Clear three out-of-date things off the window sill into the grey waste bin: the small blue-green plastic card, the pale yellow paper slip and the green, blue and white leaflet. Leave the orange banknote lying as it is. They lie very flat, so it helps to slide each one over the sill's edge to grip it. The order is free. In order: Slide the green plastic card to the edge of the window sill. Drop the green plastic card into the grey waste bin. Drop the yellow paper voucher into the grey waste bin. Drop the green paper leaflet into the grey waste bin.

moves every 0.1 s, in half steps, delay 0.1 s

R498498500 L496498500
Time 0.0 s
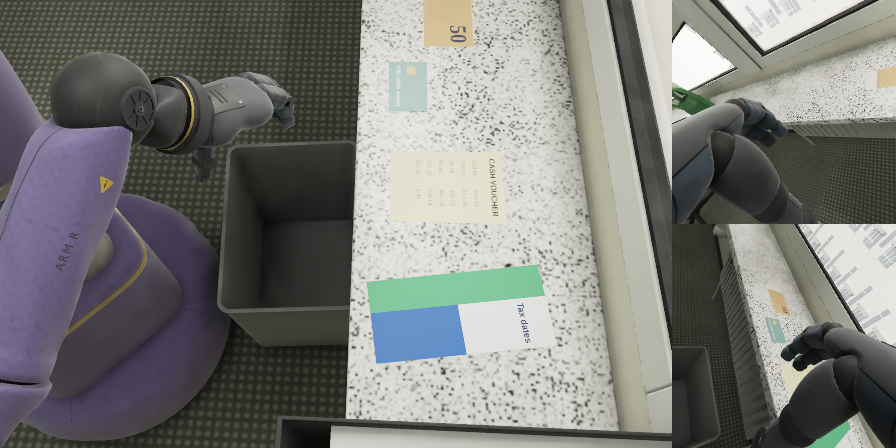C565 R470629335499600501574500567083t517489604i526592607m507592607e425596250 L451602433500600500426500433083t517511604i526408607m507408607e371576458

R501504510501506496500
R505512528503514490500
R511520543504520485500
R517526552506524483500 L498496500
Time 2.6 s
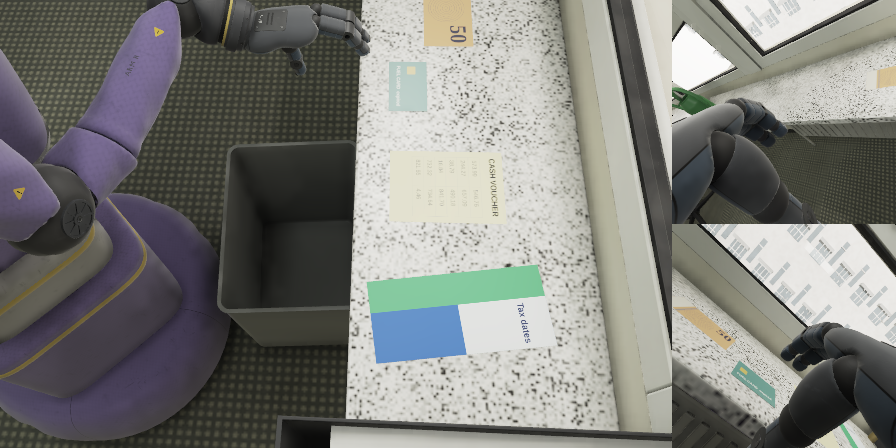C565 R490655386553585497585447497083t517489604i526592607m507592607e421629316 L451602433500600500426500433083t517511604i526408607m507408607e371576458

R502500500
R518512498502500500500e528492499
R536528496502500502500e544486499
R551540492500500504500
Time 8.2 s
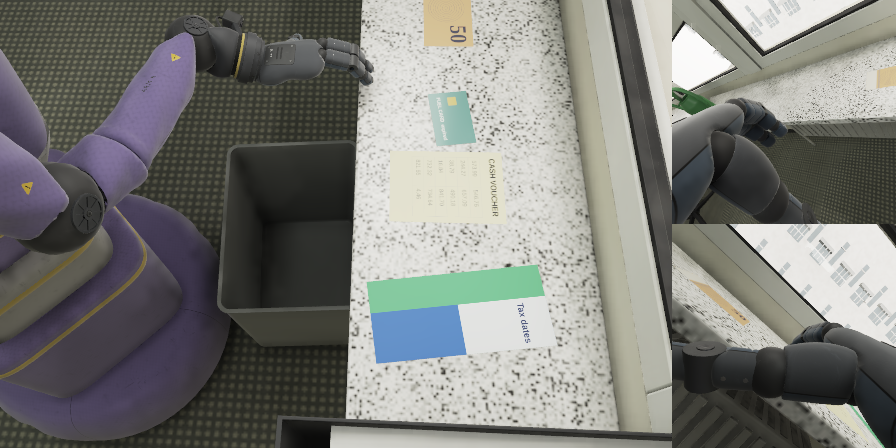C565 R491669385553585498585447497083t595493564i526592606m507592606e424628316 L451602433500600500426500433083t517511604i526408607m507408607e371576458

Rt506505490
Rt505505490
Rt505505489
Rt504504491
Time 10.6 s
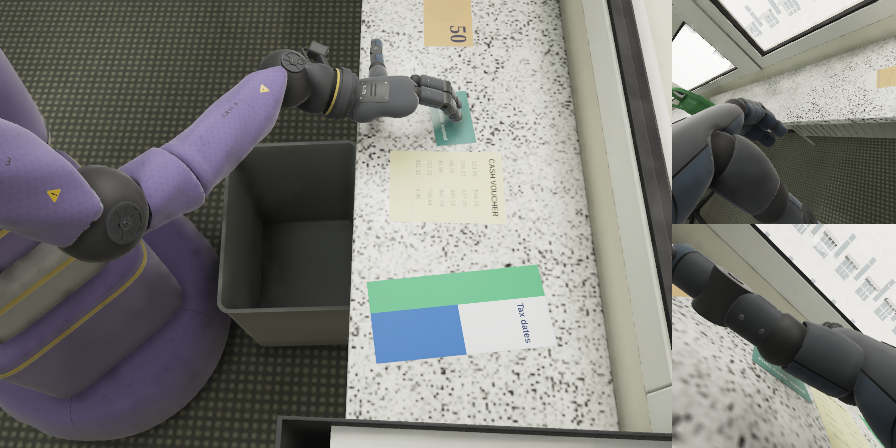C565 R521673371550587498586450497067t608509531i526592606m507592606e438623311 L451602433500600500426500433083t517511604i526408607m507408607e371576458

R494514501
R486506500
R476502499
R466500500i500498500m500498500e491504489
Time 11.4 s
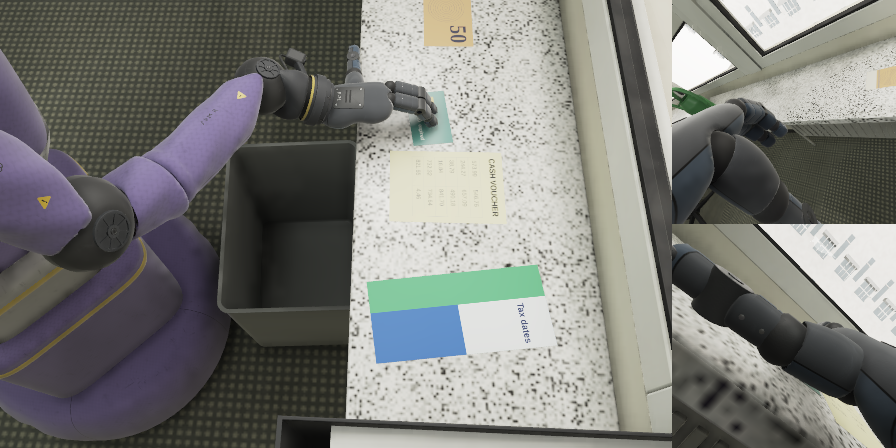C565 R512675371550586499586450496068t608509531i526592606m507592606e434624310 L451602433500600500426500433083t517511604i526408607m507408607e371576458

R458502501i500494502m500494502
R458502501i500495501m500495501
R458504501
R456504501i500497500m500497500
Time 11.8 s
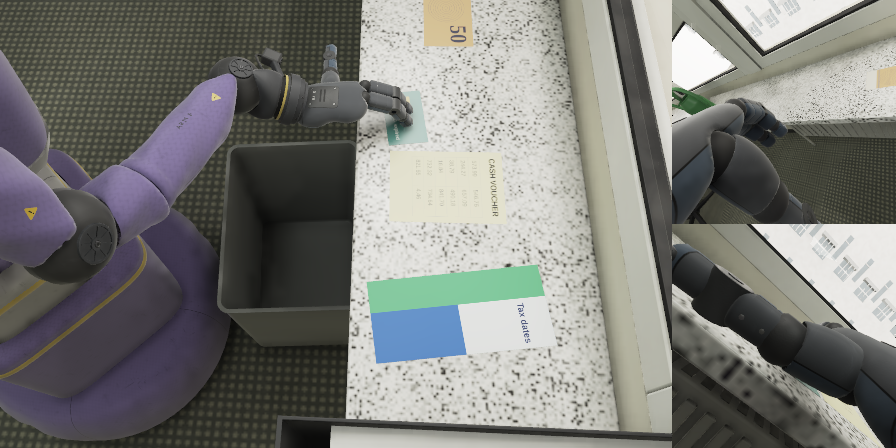C565 R504675372551586499586449496066t608509531i526591607m507591607e430626307 L451602433500600500426500433083t517511604i526408607m507408607e371576458

R456504501i500498499m500498499
R458504499i500499499m500499499
R460504499i500500499m500500499
R462502501
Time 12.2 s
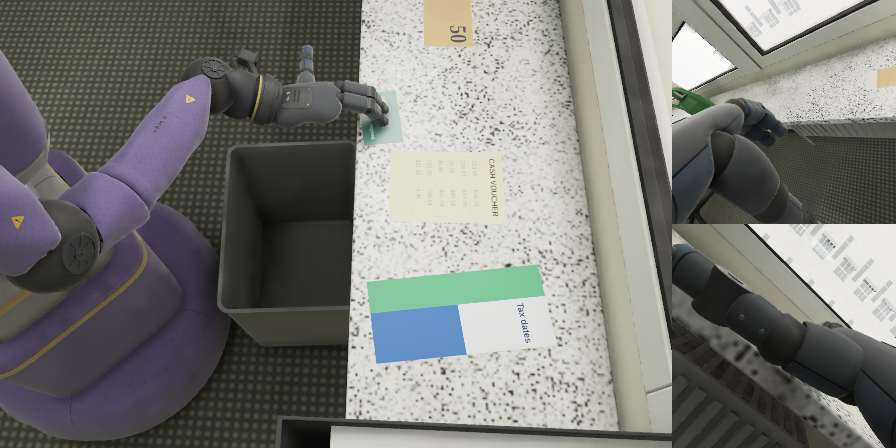C565 R495675372551586499586449496068t608509531i526592606m507592606e425627305 L451602433500600500426500433083t517511604i526408607m507408607e371576458

R468500502i500499501m500499501
R480488500498500500500i500498502m500498502
R492478499498500498500i500496503m500496503
R498472500500500496500i500498502m500498502
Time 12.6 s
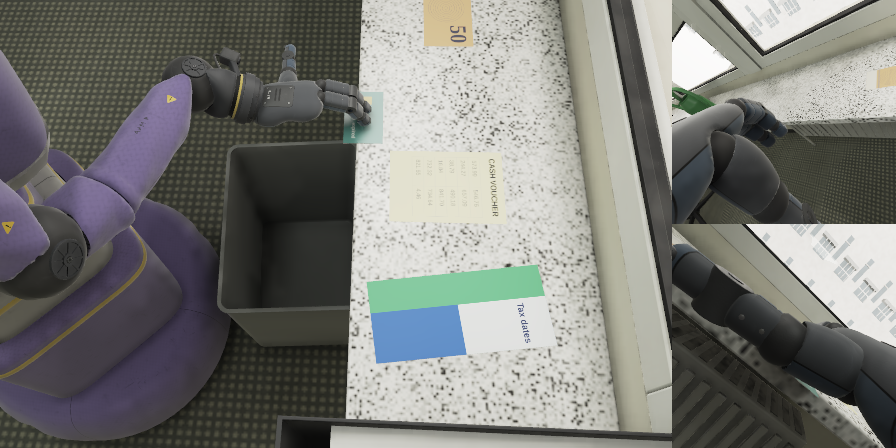C565 R490674372551586498586449497067t608509531i526592607m507592607e421628304 L451602433500600500426500433083t517511604i526408607m507408607e371576458

R500472498501500496500i500501500m500501500
R500480498500500496500
hold
hold
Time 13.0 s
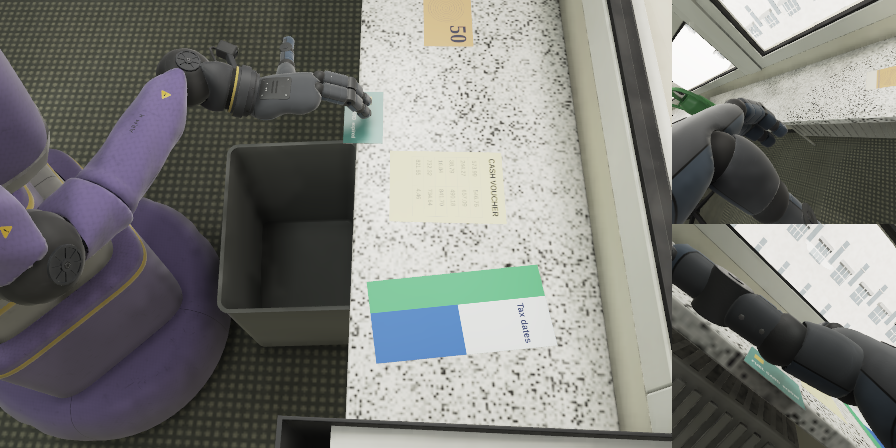C565 R490669372553585498585447497067t608509531i526592607m507592607e421628303 L451602433500600500426500433083t517511604i526408607m507408607e371576458

hold
R500498500501500490500t491490527i500495499m500495499
R504498500500500480500t473483550e509500507
R508500499499500472500t448482562
R510500499498500466500t425491551i500495500m500495500
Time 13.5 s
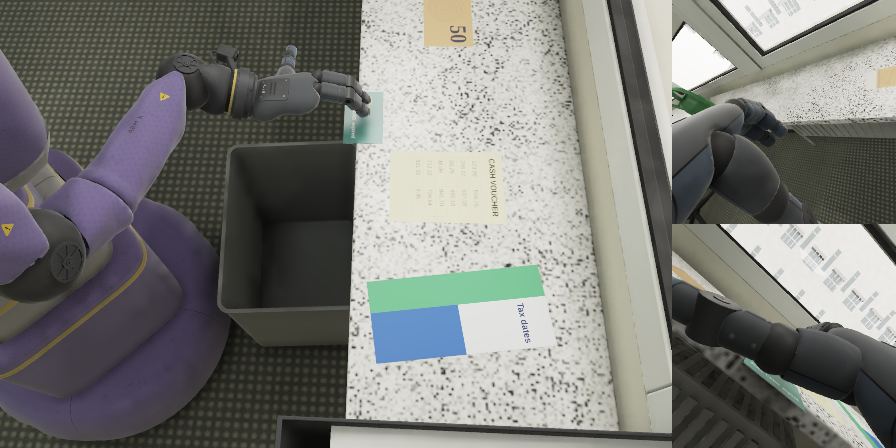C565 R491670372559581498581441497073t602500554i526588607m507588607e422628303 L451602433500600500426500433083t517511604i526408607m507408607e371576458

R508500499498500466500t430501530i500494500m500494500
R508500499500500466500i500494500m500494500
R508500501500500466500i500495500m500495500
R508500501498500466500t493504500i500495500m500495500
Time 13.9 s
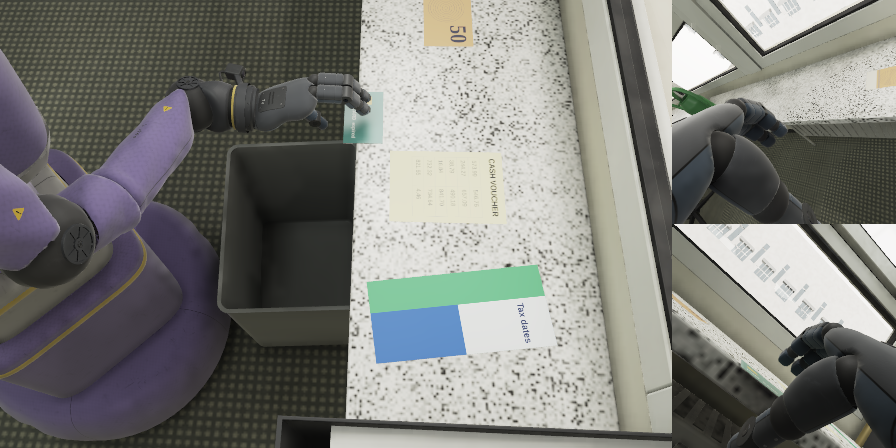C565 R494670372578563497563422497075t523492605i526582606m507582606e423628308 L451602433500600500426500433083t517511604i526408607m507408607e371576458

R506500499498500470500t498505500i500494500m500494500
R506498499499500476500t500505500i500495500m500495500
R504498500498500486500t500505500i500495500m500495500
R500498500500500496500t500505500i500495500m500495500
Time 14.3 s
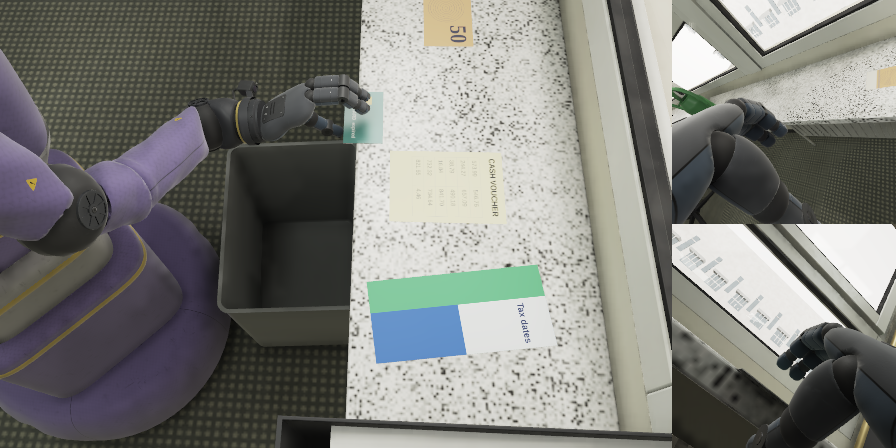C565 R496670372590544497544410498063t517497606i526576606m507576606e425627316 L451602433500600500426500433083t517511604i526408607m507408607e371576458

Rt500505500i500495500m500495500
R498496498t500505500i500495500m500495500
Rt500504500i500495500m500495500
Rt500505500i500495500m500495500
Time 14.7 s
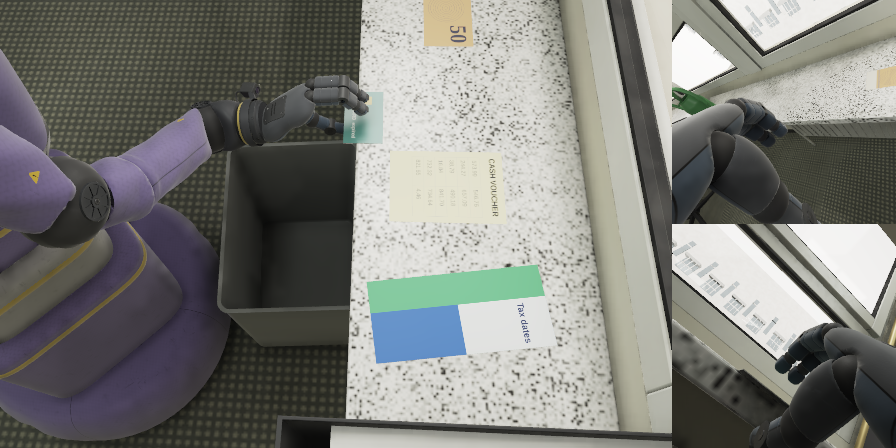C565 R496670372591542497542409498052t517503606i526571606m507571606e426627317 L451602433500600500426500433083t517511604i526408607m507408607e371576458

Rt500505500i500495500m500495500
Rt500505500i500495500m500495500
Rt500505500i500495500m500495500
Rt500505500i500495500m500495500
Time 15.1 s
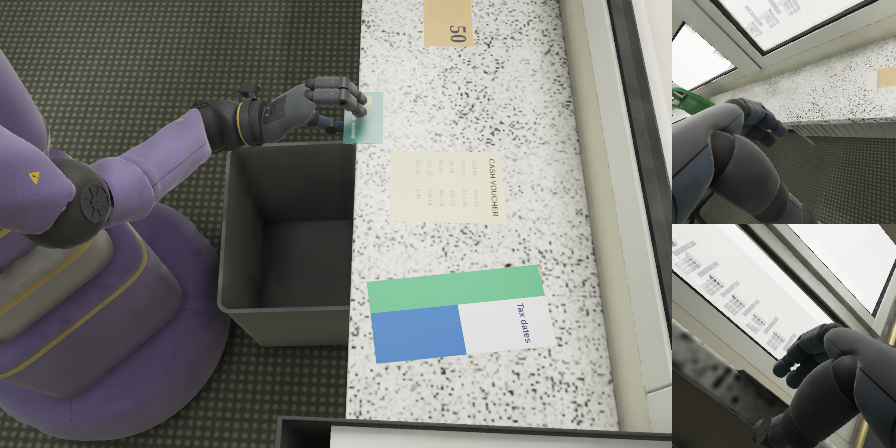C565 R496670372590542497542409498041t517508606i526565606m507565606e426627317 L451602433500600500426500433083t517511604i526408607m507408607e371576458

Rt500505500i500495500m500495500
Rt500505500i500495500m500495500
Rt500505500i500495500m500495500
Rt500505500i500495500m500495500
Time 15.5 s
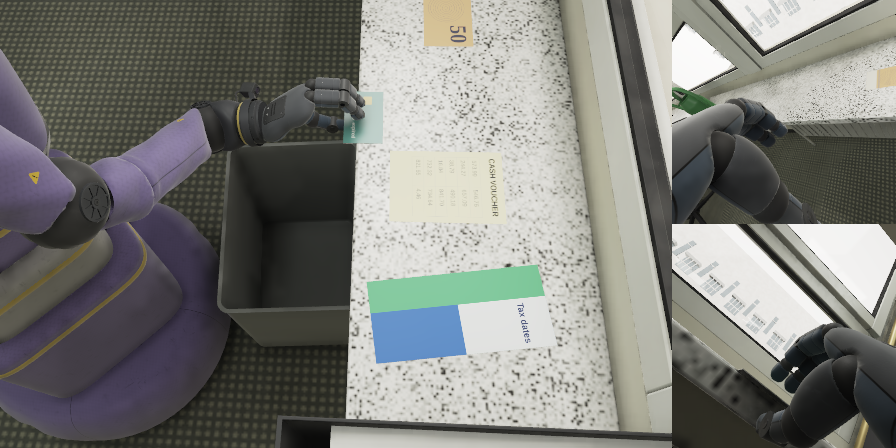C565 R496670372590542497542409498030t517514606i526559606m507559606e426627317 L451602433500600500426500433083t517511604i526408607m507408607e371576458

Rt500505500i500495500m500495500
Rt500505500i500495500m500495500
Rt500505500i500495500m500495500
Rt500506500i500495500m500495500
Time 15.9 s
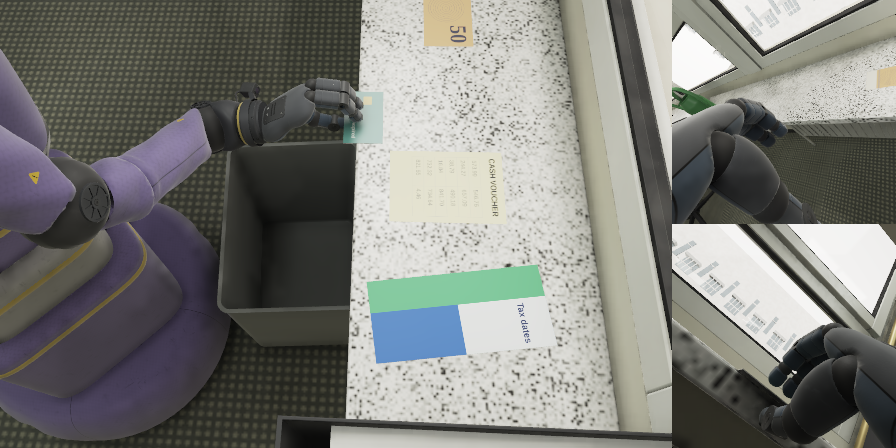C565 R496670372590542497542409498018t517519606i526553606m507553606e426627317 L451602433500600500426500433083t517511604i526408607m507408607e371576458

Rt500506500i500495500m500495500
Rt500506500i500495500m500495500
Rt500506500i500495500m500495500
Rt500506500i500497500m500497500
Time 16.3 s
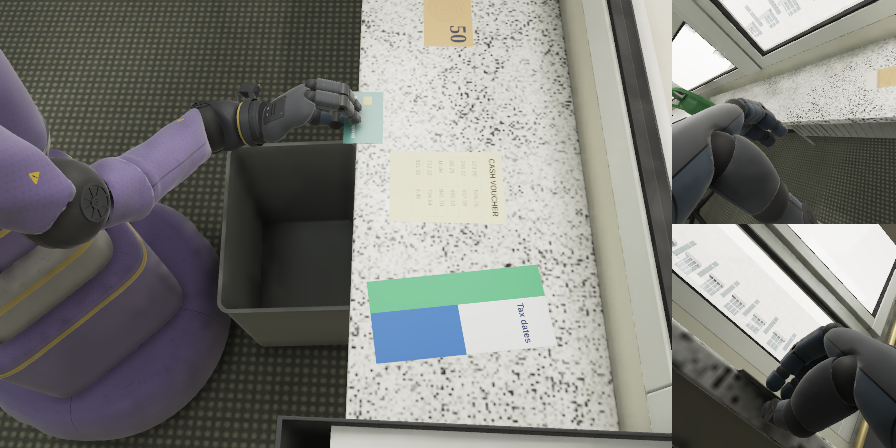C565 R496670372590542497542409498006t517526606i526547606m507547606e426627317 L451602433500600500426500433083t517511604i526408607m507408607e371576458

Rt500506500
Rt500506498i500497498m500498499
Rt501516494i500489494m500494497
Rt503526487i500482488m500489494
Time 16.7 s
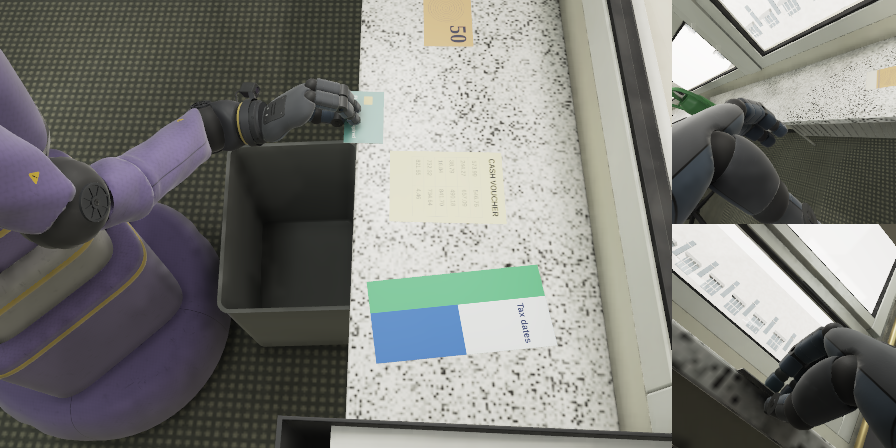C565 R496670372591542497542409498000t517530606i526545607m507545607e426627317 L451602433500600500426500433083t517511604i526408607m507408607e371576458

R490488499500500502500t503527486i500480487m500489494
R474474499500500504500m500488494
R460470501501500512500t503526487
R454478502501500524500
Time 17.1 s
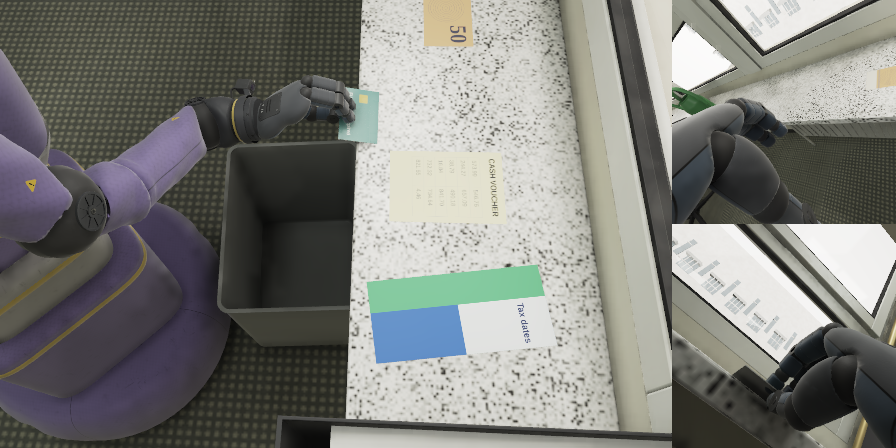C565 R494667372590544497544410498000t517533605i526544606m507544606e424628313 L451602433500600500426500433083t517511604i526408607m507408607e371576458

R454486502500500534500
R456492503502498536500
R466494504501498526500
R484496500
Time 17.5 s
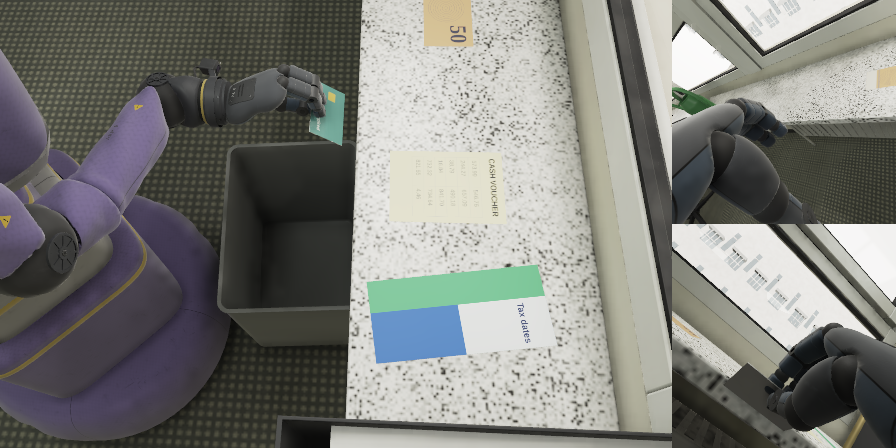C565 R484665373578563498563422498000t517533605i526543606m507543606e418629304 L451602433500600500426500433083t517511604i526408607m507408607e371576458

R496498500500500502500
hold
hold
R489522493499494508500
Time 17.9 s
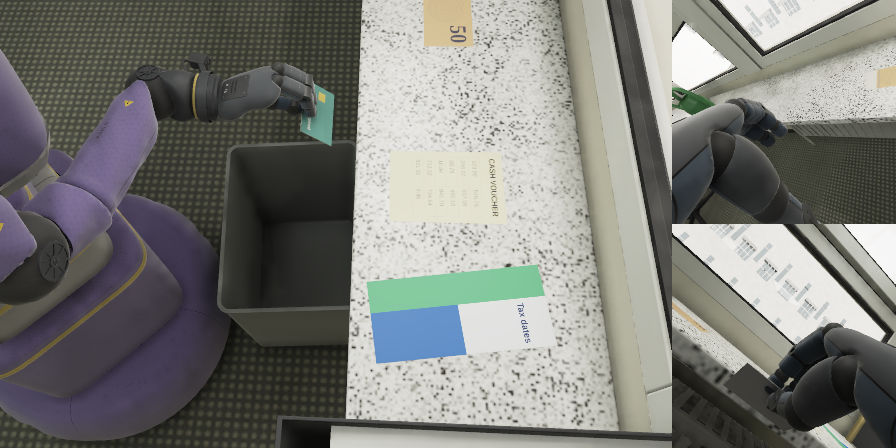C565 R482665373574567498567426498000t517533605i526543606m507543606e417629303 L451602433500600500426500433083t517511604i526408607m507408607e371576458

R480552486498488516500
R473572479495484523500
R471580477495480525500
R471584477495478527500
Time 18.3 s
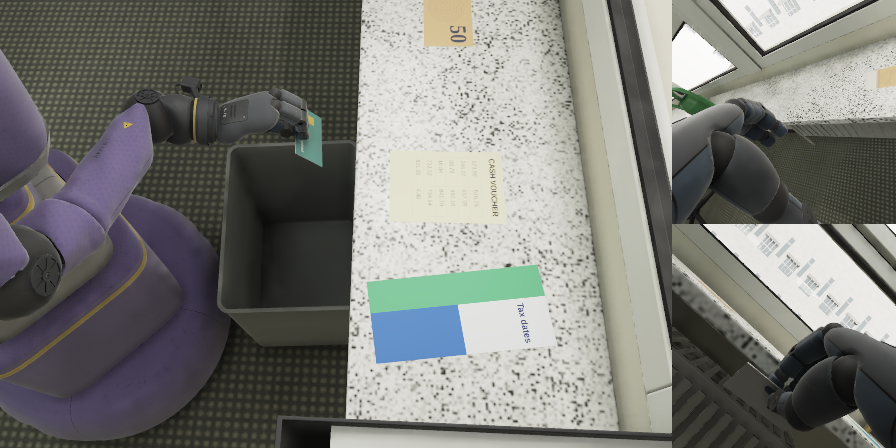C565 R477678370565576502576435507000t517533605i526543606m507543606e415629299 L451602433500600500426500433083t517511604i526408607m507408607e371576458

R471586479494480529500e510494481
R469586480494480529500e513494488
R469586480495480527500e511496493
R471584479495480527500
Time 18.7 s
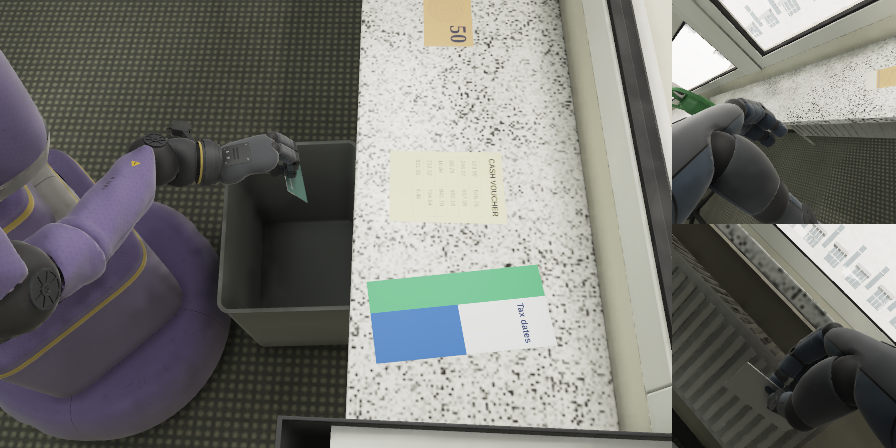C565 R470698365546588507586453522000t517533605i526543606m507543606e417628295 L451602433500600500426500433083t517511604i526408607m507408607e371576458

R471584481495480527500
R471584479495482525500
R469582480495484523500
R472578483496486519500
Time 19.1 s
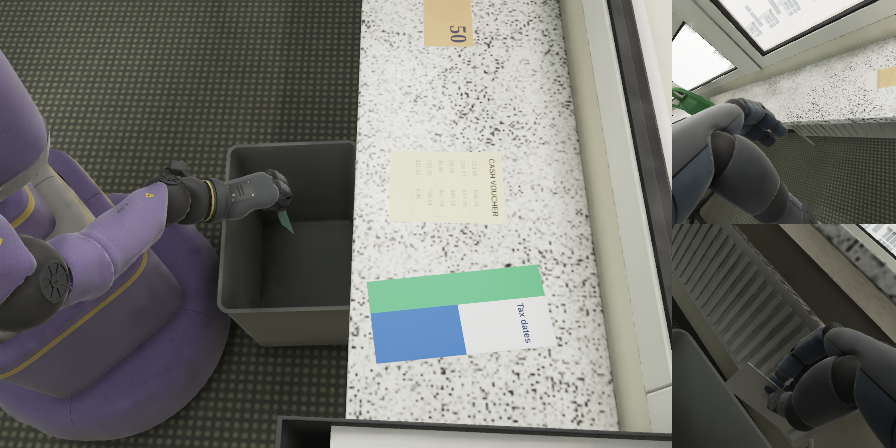C565 R463718361527596509589471536000t517533605i526543606m507543606e418628296 L451602433500600500426500433083t517511604i526408607m507408607e371576458

R472574483498490514500
R476560487497494510500
R481548490499494506500
R489530493499496504500
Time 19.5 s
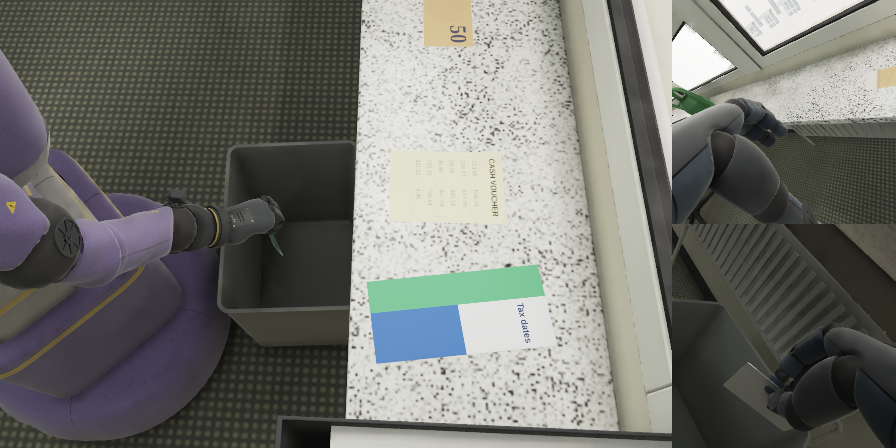C565 R458733358517598508588481543000t517533605i526543606m507543606e419629307 L451602433500600500426500433083t517511604i526408607m507408607e371576458

R495510495
hold
hold
hold
R498504500e503504506 L498504500e501520494
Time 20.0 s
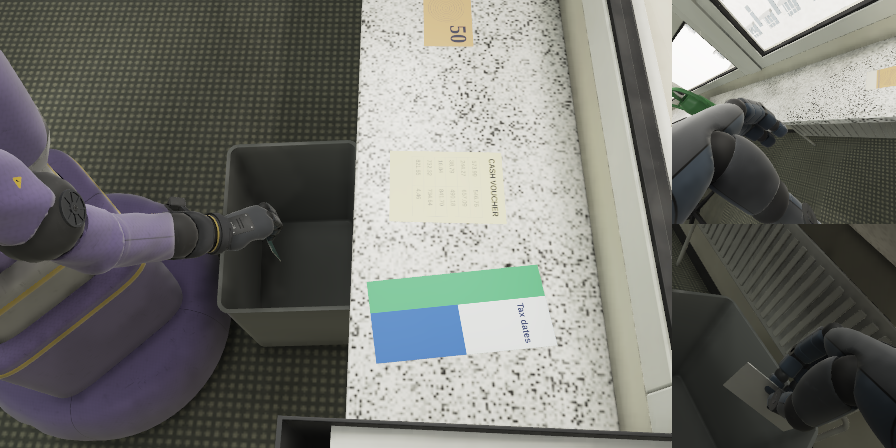C565 R457736357515598508588483545000t517533605i526543606m507543606e419629314 L451602433500600500426500433083t517511604i526408607m507408607e371576458

R498518498t503524488i500480487e502520504 L498520500e504558483
R498534498e502536504 L498538500e505590477
R498546498e504542518 L498546500e507598473
R500548500500500500500e504542534 L500548500e507594473
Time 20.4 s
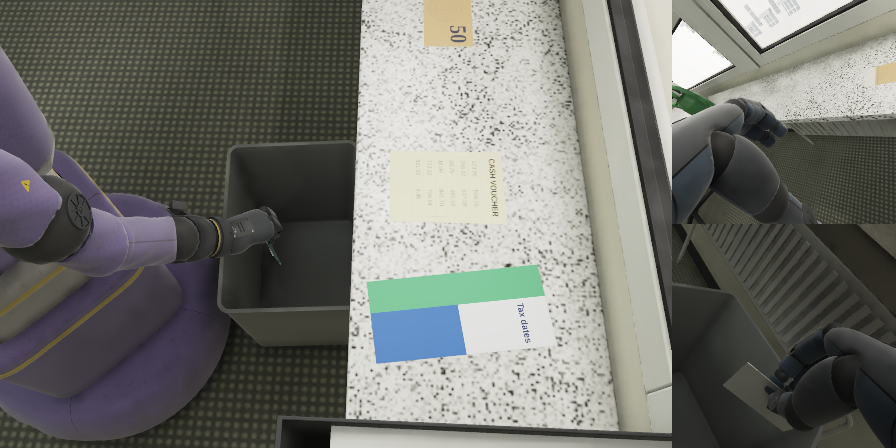C565 R456741356515599508588483545000t517533605i526543606m507543606e419633315 L451607433500600500425500433083t517511604i526408607m507408607e372587455

R502542502e504542518 L498542498e507586473
R500532502e505544479 L496532499e511578472
R500518500e506538451 L496516497e513564472
Le509538475
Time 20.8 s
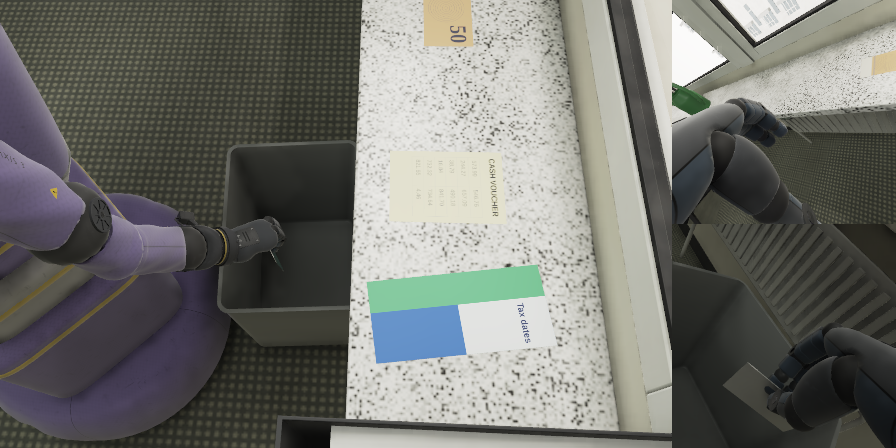C565 R456751357515599508588483545000t517533605i526543606m507543606e420643317 L451616433500600500426500433083t517511604i526408607m507408607e373607449

R500494500 L498494498
hold
hold
hold
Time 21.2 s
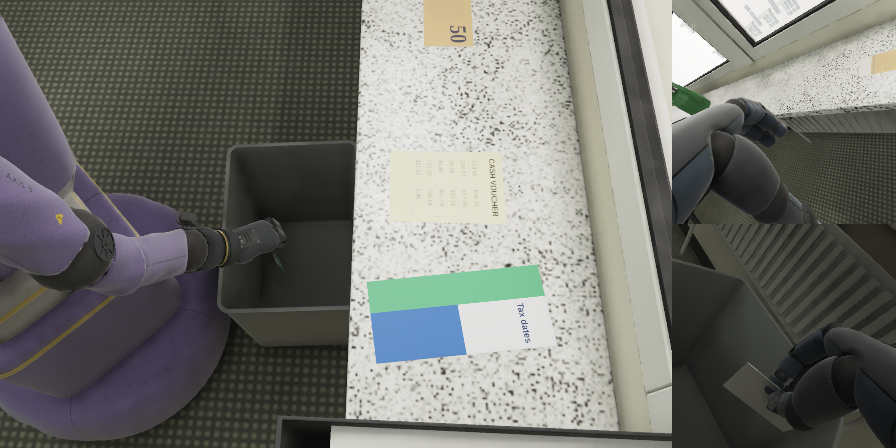C565 R457751357515599508588483545000t517533605i526543606m507543606e420645312 L451617432500600500426500433083t517511604i526408607m507408607e374611446

R500498500t507495500i500508502m500510502
Rt510480501i500510501
Rt509469502i500514504m500514504
Rt509468500i500517504m500517504
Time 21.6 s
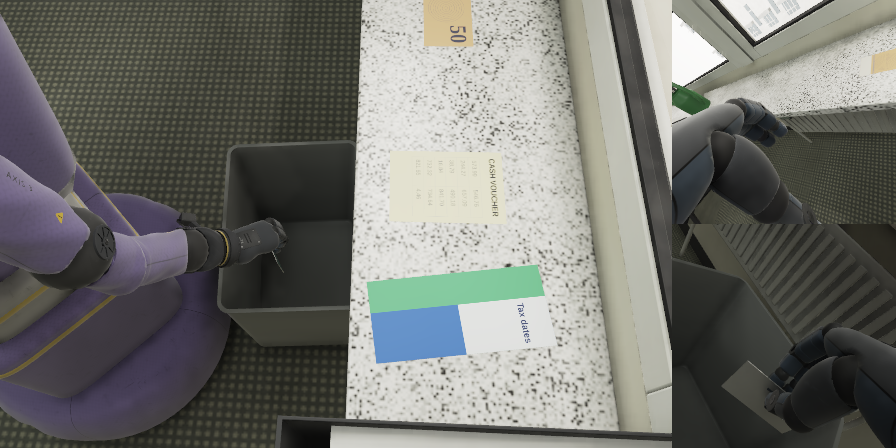C565 R457751357515599508588483545003t522529605i526548607m507548607e420645312 L451617433500600500426500433083t517511604i526408607m507408607e374611446

Rt509476498i500517503m500517503
Rt509482497i500516502m500516502
Rt507486497i500514500m500514500
Rt508488496i500513499m500513499
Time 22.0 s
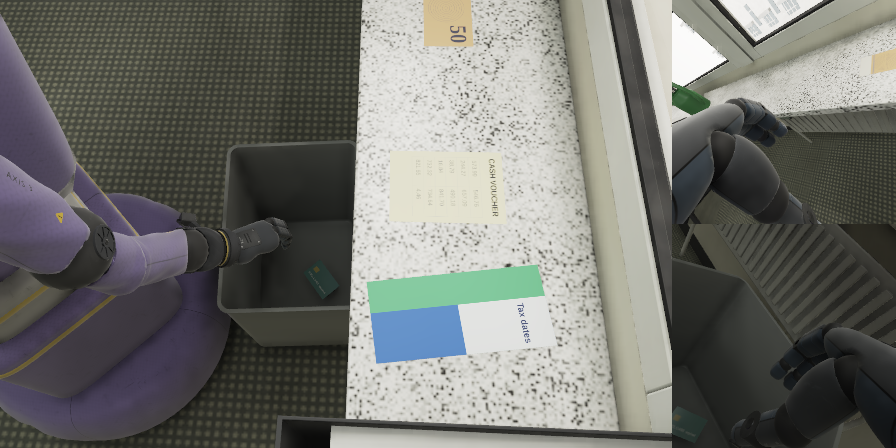C565 R457751357515599508588483545056t533496605i526567611m507567611e420645312 L451617433500600500426500433083t517511604i526408607m507408607e374611446

Rt511490493i500511498m500511498
Rt513493493i500511497m500511497
Rt512496495i500511497m500511497
Rt507498497i500510497m500510497
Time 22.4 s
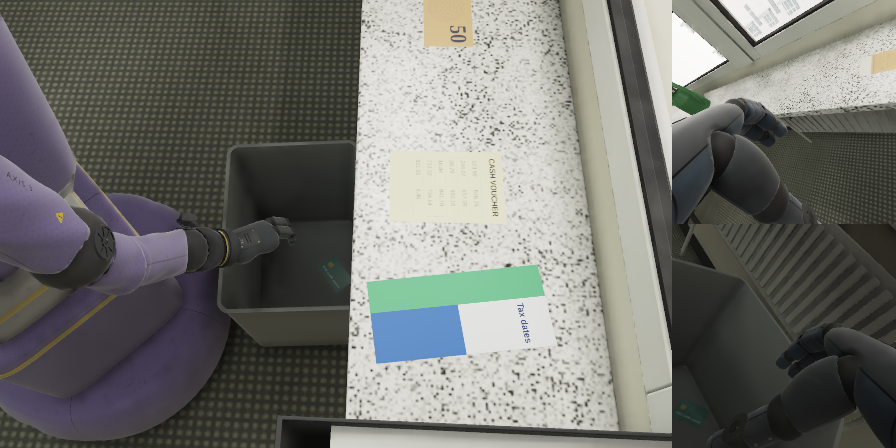C565 R457751357515599508588483545083t545483599i526582610m507582610e420645312 L451617433500600500426500433083t517511604i526408607m507408607e374611446

R498494500t507499497
R500476498501504496500t511500495
R505456495501506494500t511501495
R507442493501508494500t511502495
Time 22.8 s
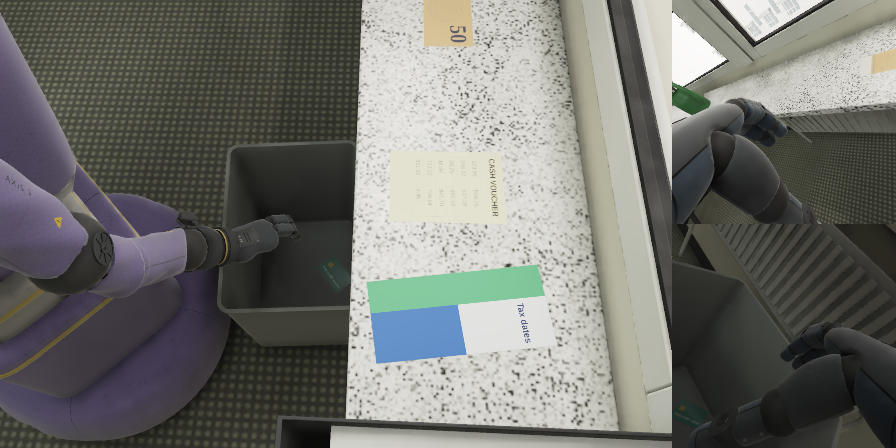C565 R457749357516598508588482543083t555481594i526591607m507591607e420645309 L451617433500600500426500433083t517511604i526408607m507408607e374611446

R509426493501508492500t511502494
R509414493501510490500t510502494
R511404493503512490500t510502494
R511398493503514490500t509502494
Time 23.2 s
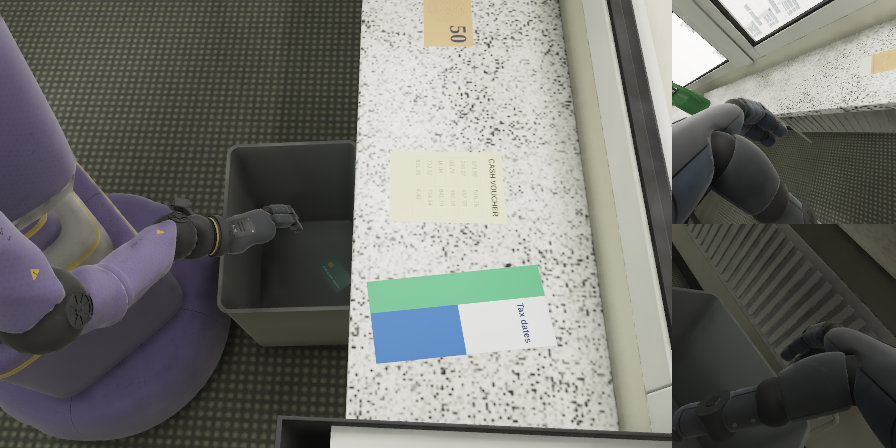C565 R459734355522597507590476537083t569484588i526592607m507592607e417642292 L451617433500600500426500433083t517511604i526408607m507408607e374611446

R513394492502514488500t509502494e498480448
R513394494502514486500t510503492e501480456
R511394495502514488500t510503491
R511394493504514487500t510502489
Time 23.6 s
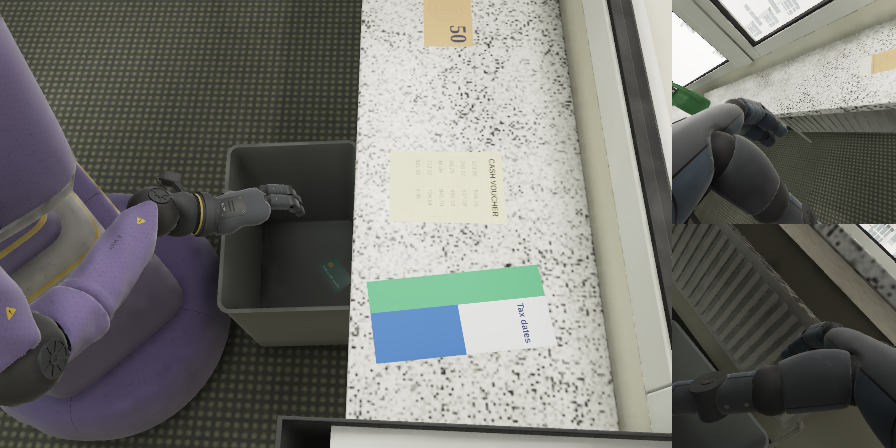C565 R462712354531595506591468527083t580488581i526592607m507592607e416638280 L451617433500600500426500433083t517511604i526408607m507408607e374611446

R513394492504514487500t509503489
R513394494502514488500t509504490e502490482
R515394494502514486500t507504492e504492487
R517396494502514486500t506503493e503494492
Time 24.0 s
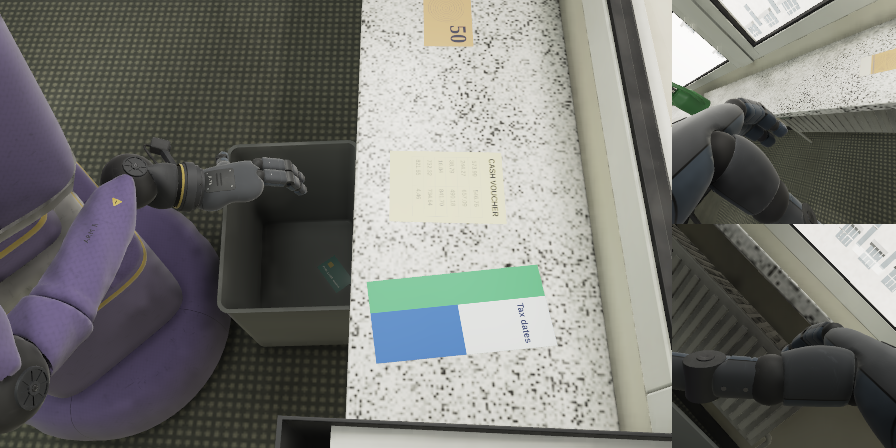C565 R466688352540592505590460516083t592492568i526592607m507592607e415635274 L451617433500600500426500433083t517511604i526408607m507408607e374611446

R523398493502514488500t506503489e506498497
R531400492502514486500t507504488e512500502
R549412490502514484500t506503488
R567430488502514484500t505503490
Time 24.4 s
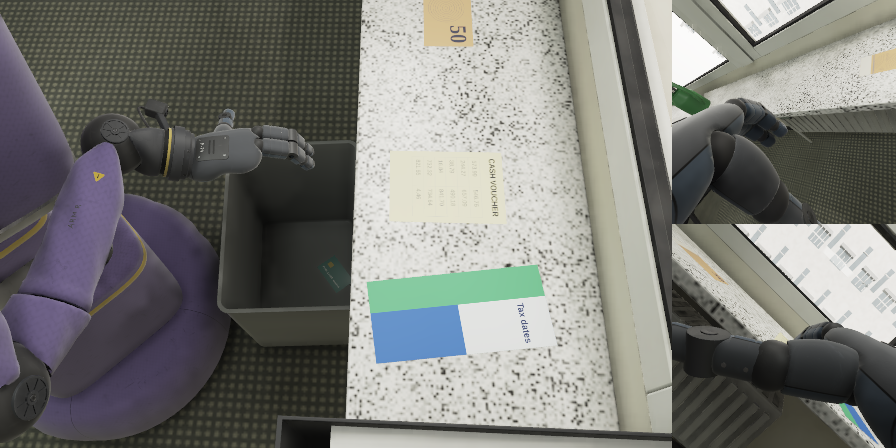C565 R472666350549587502587451506078t599498557i526592607m507592607e416633272 L451617433500600500426500433083t517511604i526408607m507408607e374611446

R573454489502512486500t505504488
R569470489502510488500t504505488
R543484493t504505487
R514494498500502498500t503504489
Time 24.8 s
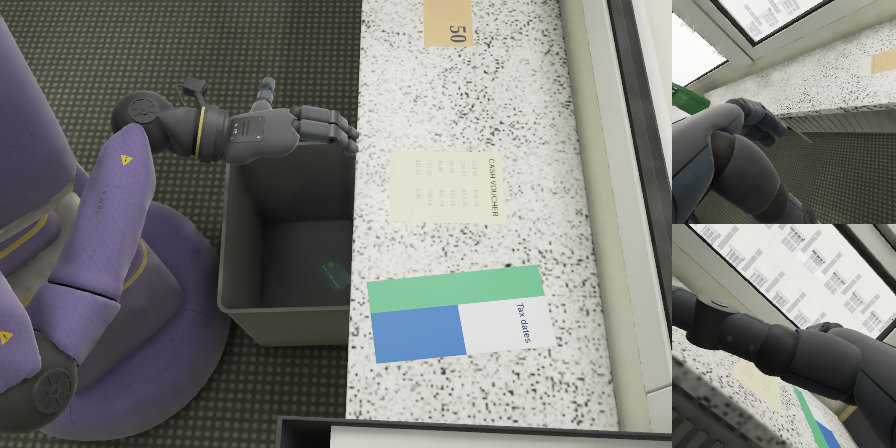C565 R488655348558581498581442497072t606504544i526592607m507592607e423634275 L451617433500600500426500433083t517511604i526408607m507408607e374611446

R500496500t502504491
hold
hold
hold
